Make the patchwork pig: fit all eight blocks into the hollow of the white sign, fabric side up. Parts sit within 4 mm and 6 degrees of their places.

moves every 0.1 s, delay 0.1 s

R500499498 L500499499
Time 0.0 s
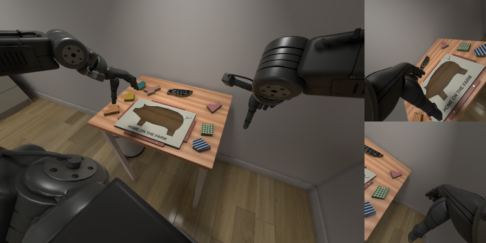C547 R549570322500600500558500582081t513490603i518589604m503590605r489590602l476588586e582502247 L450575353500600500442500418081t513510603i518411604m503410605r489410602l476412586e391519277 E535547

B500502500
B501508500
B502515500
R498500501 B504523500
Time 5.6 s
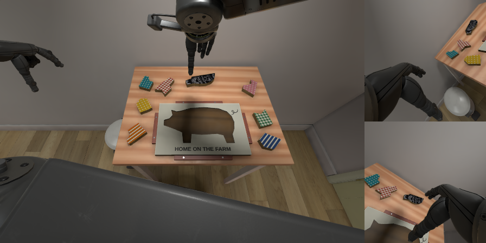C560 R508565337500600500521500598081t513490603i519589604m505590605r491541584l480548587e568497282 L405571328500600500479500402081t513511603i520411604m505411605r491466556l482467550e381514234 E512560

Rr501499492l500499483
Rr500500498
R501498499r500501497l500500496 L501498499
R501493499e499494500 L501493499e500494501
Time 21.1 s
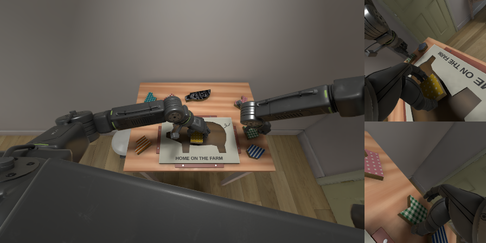C561 R581645323500600500598500519065t513500604i520578605m505578605r492534555l482533551e596545288 L516643315500600500400500503048t513492604i520433605m506432605r491465547l482465543e421597299 E512560

R500506501 L500506499
R500507500 L500507499
R500507499 L500507499
R499507499 L500507500
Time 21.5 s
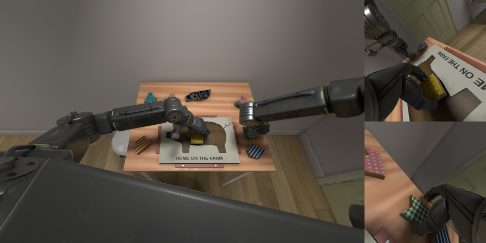C561 R581648323500600500598500519065t513500604i520578605m505578605r492534555l482533551e595547288 L516645314500600498400501502048t513492604i520433605m506432605r491465547l482465543e421598298 E512560

R499507499 L500507500
R500507499e501510499 L499507499
R500506499e503511497 L499506498e501500501
R500505499e505511496 L499505497e500499501
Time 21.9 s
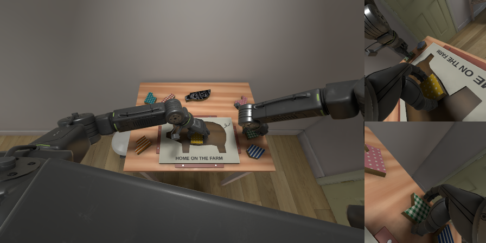C561 R581650323500600500598500518065t513500604i520578605m505578605r492534555l482533551e595549289 L516648315500600498400500502048t513492604i520433605m506432605r491465547l482465543e422598298 E512560

L500503497
hold
hold
hold
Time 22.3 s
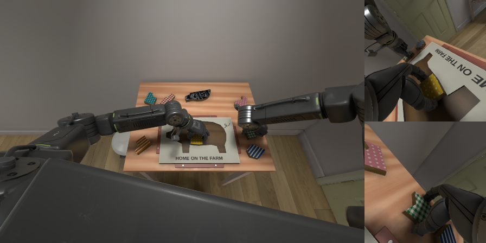C560 R581651323500600500598500518065t513500604i520578605m505578605r492534555l482533551e596552288 L516649314500600498400500502048t513492604i520433605m506432605r491465547l482465543e422598298 E512560

hold
hold
hold
R499499498
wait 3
Rt500506500i500494500m500496500 Lt501490500i500505500m500504500
Rm500495500 Lt500498500i500501500m500501500
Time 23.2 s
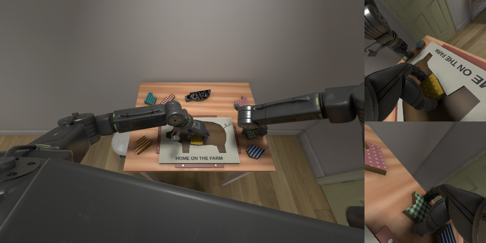C561 R580651323500600500598500519065t513500604i520578605m505578605r492534555l482533551e596552287 L516649314500600498400500502048t513492604i520433605m506432605r491465547l482465543e422598298 E512560

Rt500506500i500494500m500495500 Lt500501500i500499500m500499500
Rt500506500i500494500m500495500 Lt500501500i500498500m500499500
Rt500505500i500494500m500495500 Lt500502500i500498500m500498500
Rt500505500i500494500m500495500 Lt500502500i500497500m500497500
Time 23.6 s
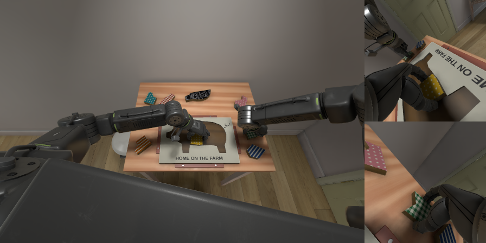C561 R580651323500600500598500519051t513507604i520570605m505572605r492534555l482533551e596552287 L516649314500600498400501502051t513494604i520431605m506431605r491465547l482465543e422598298 E512560

Rt500500501i500499500m500495500 Lt500505500i500493500m500494500r500500501l500500501
Rt500501500m500499500 Lt500503500i500494500r500501503l501502502
Rt500508500i500497500m500498499l500500499 Lr500501506l500502504
Rt501515499i500494500m500496499r500500498l500500498 Ll500501503
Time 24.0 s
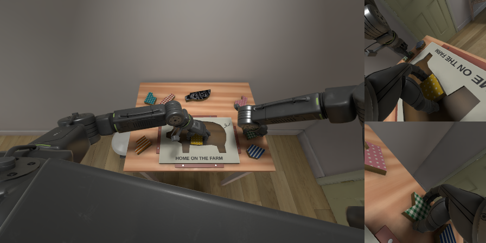C560 R580651323500600500598500519050t512506605i520569605m505569606r492534555l482533551e596552287 L516649314500600498400500502060t513498604i520425606m506426605r492465548l482466544e422598298 E512560

Rt501518498i500492500m500493499l501500498 Lt500499500l500500502
R500498500t501516498m500493499r500500497l501500498 Lr500500502l501500501
R500493499t501516498i499491499m500492498l501500498 L500494499r500500502l501500501
R500487499r500500498 L499487499500499500500l500500501
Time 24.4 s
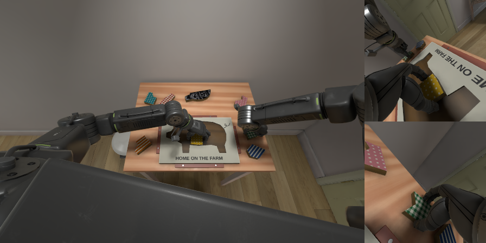C560 R580651323500600500598500519047t513510605i520569605m505569605r492533553l483533548e596552287 L516649314500600498400500502061t512498604i520424605m506425605r492466553l482467547e422598298 E512560

R498478499500497502500r500500498l500500498 L495479499500498500500r500500502l500500501
R496472500499494504500 L488474499500496500500l500500501
R491471500498487508500m500493499r500500498l500500498 L475478498500492500500l500500501
R485474501496479511500 L462487497500488500500l500500501
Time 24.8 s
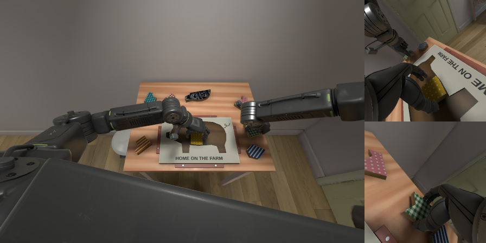C561 R580645323498600500597502522047t513509605i520568605m505569605r492533551l482533546e599548286 L514643314501600498400501500061t512497604i520424605m506425605r492466555l482467549e420597299 E512560

R478481503494470515500r500501498l500501498e523495479 L446495497500483501500l500500501
R473486504492463516500e527507475 L434498497501479501500
R470491505490459516500e525519475 L427499496501477501500
R469493505490458514500e515519484 L424499495501476501500
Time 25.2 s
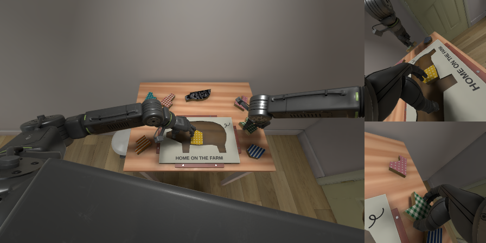C561 R574639324486599491587517547047t513509605i520569605m505569605r492534549l482534544e605544280 L500641314501600498401500484061t512497604i520424605m506425605r492466556l482467549e405592292 E512560

R468495505490457512500r500501499l500501499e505510495 L423500495501475500500
R467495505490456510500 L423500496501475501500
R466497505491456507500 L426505496500477501500
R465497505492456505500 L432508496500479501500
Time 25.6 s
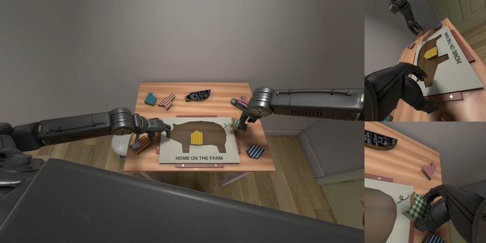C560 R562637325482593469548536580047t513509605i520569605m505569605r492535548l482535543e609548277 L473641313501600500411500454061t512497604i520424605m506425605r492466556l482467550e386579279 E512560

R465498505494456503500r499501499 L445512496500483501500
R465498504496456501500 L460512497500487501500
R465498503498456501500e477499520 L476509497
R465499502500456501500e478498518 L488505498
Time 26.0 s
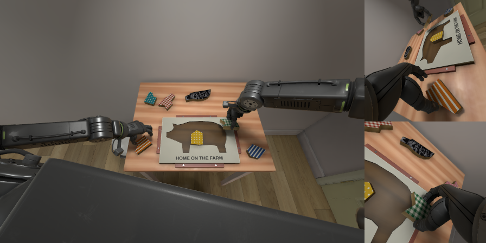C560 R551636327498590457505543590047t513509605i520569605m505569605r491536547l482535543e603548282 L456645312500600500421500439061t512497604i520424605m506425605r492466556l482467550e378565271 E512560

R465500501502457501500
R465501501504457502500
R466501500506457503500
R467501500508456505500
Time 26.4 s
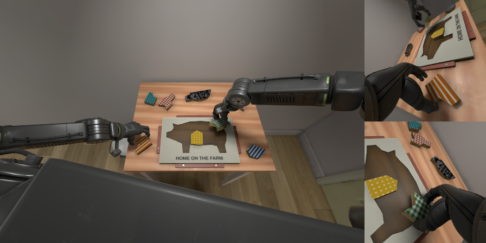C560 R542637327515591461467542584047t513509605i520569605m505569605r491536547l482535543e597548288 L454646312500600499422500437061t512497604i520424605m506425605r492466556l482467550e377564270 E512560

R467502499509456508500e489506507
R467503499510456510500
R468503500510457513500
R469504500509457516500
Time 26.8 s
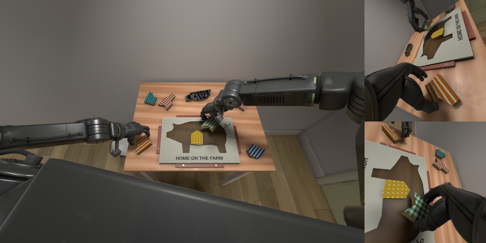C560 R530638328523595481424530557047t513509605i520569605m505569605r491536547l482535543e593550290 L454646312500600499422499437061t512497604i520424605m506425605r492466556l482467550e377564270 E512560

R472505500508459518500
R474507501507462519500
R480510501505469517500
R485513501503477514500
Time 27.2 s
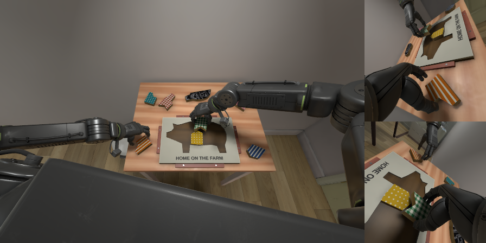C560 R520640329510599497402510520047t513509605i520569605m505569605r491536547l482535543e592558290 L454646312500600499422499437061t512497604i520424605m506425605r492466556l482467550e377564270 E512560

R491511500502486509500
hold
R499503499501497502500
hold
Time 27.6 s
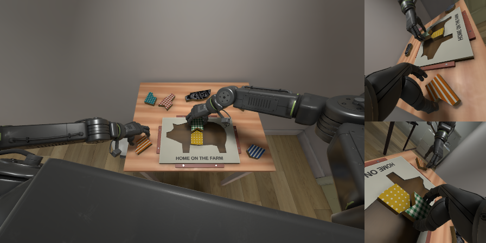C560 R517643330500600499400500504047t513509605i520569605m505569605r491536547l482535543e591568288 L454646312500600499422499437061t512497604i520424605m506425605r492466556l482467550e377564270 E512560

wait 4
L501499499
R502499499 L502500499501499500500
hold
hold
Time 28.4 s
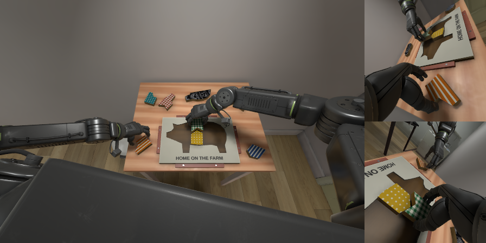C560 R517643330500600500400500503047t513509605i520569605m505569605r491536547l482535543e591569288 L454646312500600500422500437061t512497604i520424605m506425605r492466556l482467550e377564270 E512560

Rt502516498m499493499 L501499499500500500500
hold
hold
hold
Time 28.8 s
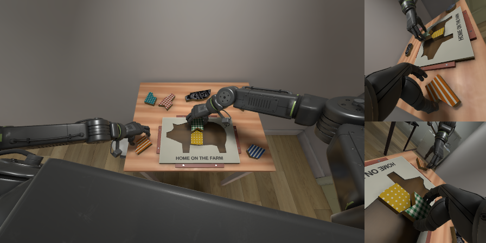C560 R517643330500600500400500503047t513509605i520569605m505569605r491536547l482535543e591569288 L454646312500600500423500437061t512497604i520424605m506425605r492466556l482467550e377564270 E512560

R500500499 L501500499
R500502499 L501502499
R500503499500501500500 L501504499
R500505499 L501505499500501500500
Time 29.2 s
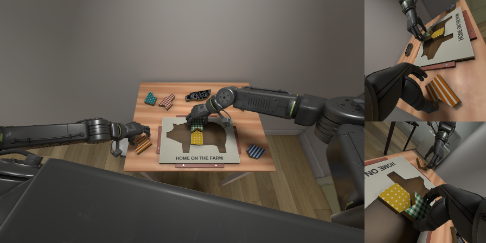C560 R517643330500600500400500503047t513509605i520569605m505569605r491536547l482535543e591569288 L454646312500600500423500437061t512497604i520424605m506425605r492466556l482467550e378564270 E512560

R500506499 L501506499
R500507498 L500506499
R500507497 L500506499
R500507497 L500506499
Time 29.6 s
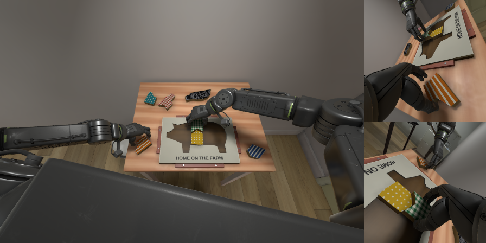C560 R517646330500600499400500504047t513509605i520569605m505569605r491536547l482535543e590570288 L454648312500600500422500437061t512497604i520424605m506425605r492466556l482467550e378566270 E512560

R500506498 L501506499
R501506499 L501507499
R501506500t500516498 L501506499
R501505500 L500505499
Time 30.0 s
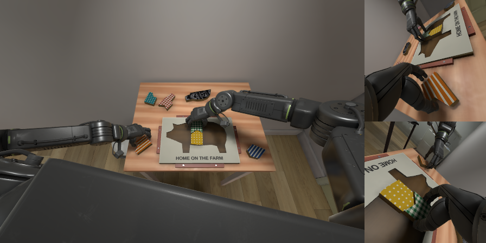C560 R517648330500600499400500504047t513509605i520569605m505569605r491536547l482535543e590572287 L454650312500600500422500437061t512497604i520424605m506425605r492466556l482467550e378568270 E512560

hold
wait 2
Rt500515498 Lm499501500
Rt500507500i500496500m500497500 Lt500495500i500505500m499505500
Rt501500500i500501500m500501500
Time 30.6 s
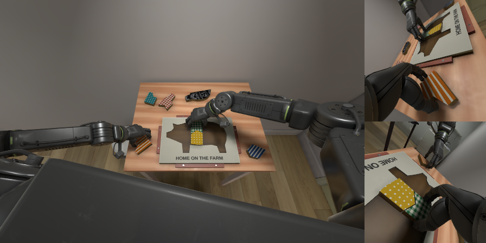C560 R517649330500600499400500504047t513509605i520569605m505569605r491536547l482535543e589573287 L454652312500600500422500437061t512497604i520424605m506425605r492466556l482467550e379569270 E512560

Rt500499500 Lt500495500m500505500
Rt500499500i500502500m500502500 Lt500495500i500505500m500505500
Rt500498500i500502500m500502500 Lt500496500i500505500m500505500
Rt500497500i500503500m500503500 Lt500496500i500505500m500505500
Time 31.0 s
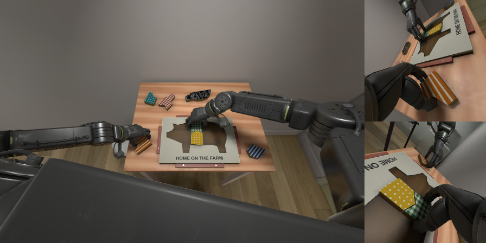C560 R517649330500600499400500504050t513507605i520570605m505570605r491536547l482535543e589573287 L454652312500600500422500437050t513492604i520429605m505431605r492466556l482467550e379569270 E512560

Rt500492500i500508500m500508500r500498502l500499503 Lt500496500i500505500m500505500
Ri500508500m500508500r500498505 Lt500499500i500501500m500501500
Rr500499504l501498503 Lt500493499i499503499m500502499r500500499
Rl501499504 Lt501486498i499505499m500505498r500500497l501500498
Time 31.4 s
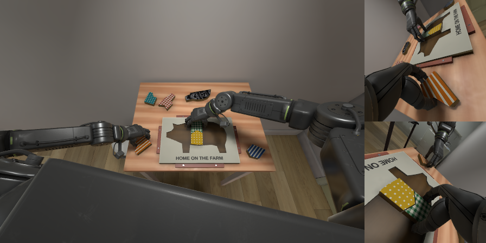C560 R517649330500600499400500504064t513501605i520577605m505577605r491534549l481534545e589573287 L454651312500600500422500437045t513491605i520434606m505434606r492466556l482467550e379569270 E512560

Rr500500502 Lt501483498i499507499m500507498
R500499499l500500503 L501498499
R500494499r500500502 L501493498t501484498i500509499m500509498r500500498l501500498
R501487498r500500502e502489503 L501487498r500500498
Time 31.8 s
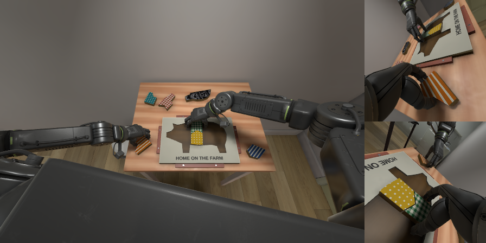C560 R517649330500600499400500504068t513499605i520579605m505580605r491534552l482533549e589573287 L454651312500600500422500437043t513488604i520433605m505434605r492466553l482467548e379569270 E512560

R504478497499502499500 L503478499500503500500r500500498l500500498
R508472495498506499500r500500502 L506473499500507501500
R515474492495513498500 L513472500499514501500r500500498l500500498
R524481488493520497500 L519476500499522502500
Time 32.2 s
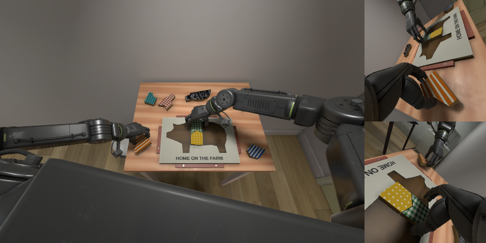C560 R517644329501600499400501506068t513499605i520579605m505580605r491534554l482533550e592568288 L455646312500600500420500439042t513489604i520434605m505434605r492466551l482467546e378565270 E512560

R534488484490529497500 L527483499498531503500
R542491480489536498500e534469480 L534490499498538503500r500499498l500499499
R547492478490540499500 L538494499498542503500
R549493476491542500500 L540496498499544503500
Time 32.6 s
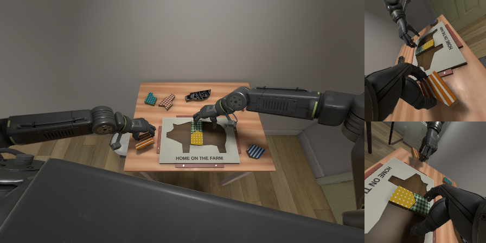C560 R525639326503600491404505528068t513499605i520580605m505580605r491534555l482533550e600560284 L460641312497600499409496459042t513489604i520434605m505434605r492466549l482467544e380568275 E512560

R550494475493542501500 L540496498499543503500
R550496474495543502500 L540497498500542503500
R549498474497543501500 L539497499500540502500r500499499l500499499
R549499474499543500500 L539498499501539502500
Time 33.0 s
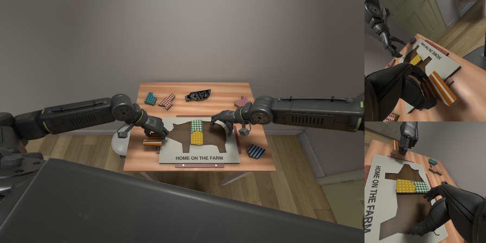C560 R543637317495598482430510571068t513499605i520580605m505580605r491534555l482533550e613552272 L474639312492600500401492511042t513489604i520434605m505434605r492465548l482466544e390578285 E512560

R549501474501542499500 L539498499501537501500
R550502474504542497500 L539499499500536501500e548510538
R550504475505542495500 L538499499500535501500e548500540
R548505475506542493500 L537499499500534501500e549491541
